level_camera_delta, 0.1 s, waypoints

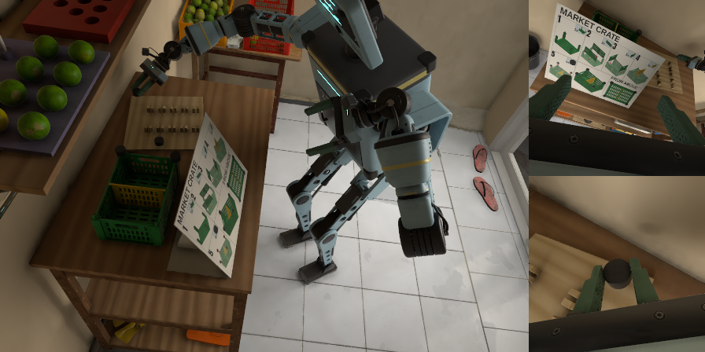R -397 1076 1283, -63 55 -55, -66 -1 75, 33. L 185 702 731, -79 61 12, 0 -20 98, 110. Base. Camera 1145, 8 77 63, 100 -10 0

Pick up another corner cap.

R501448500500500500468 L500500500500500500500 B500499500
